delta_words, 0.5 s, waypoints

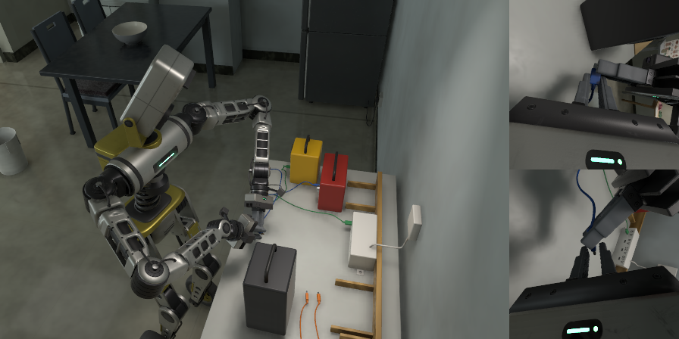R -16 1135 948, 61 65 45, 51 -76 40, 20. L -24 1141 973, -8 63 -77, -60 -65 -47, 16. Base. Camera 1274, -2 66 75, 100 3 0

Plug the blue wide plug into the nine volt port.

R left 5 up 5 near 3 open 6 L right 0 close 16 B500500500
